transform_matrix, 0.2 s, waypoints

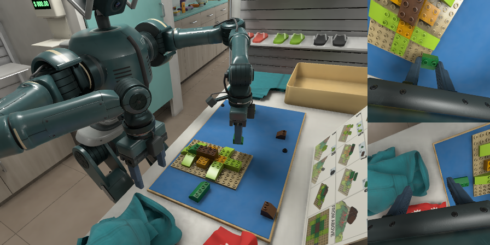R 351 -253 140, 1 1 -100, 8 100 1, 73. L 471 42 87, 1 1 -100, -26 97 0, 30. Base. Camera 667 -559 543, -47 70 -53, 86 51 -9
right matrix: -0.997 0.080 0.009 0.351 0.080 0.997 0.007 -0.253 -0.008 0.007 -1.000 0.140; gripper: 0.073
left matrix: -0.967 -0.256 0.007 0.471 -0.256 0.967 0.006 0.042 -0.008 0.004 -1.000 0.087; gripper: 0.030
base: 0.000 0.000 0.000

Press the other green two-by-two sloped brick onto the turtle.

right matrix: -0.997 0.080 0.009 0.351 0.080 0.997 0.005 -0.253 -0.009 0.005 -1.000 0.140
left matrix: -0.999 -0.040 0.008 0.450 -0.040 0.999 0.004 -0.013 -0.008 0.004 -1.000 0.088; gripper: 0.000
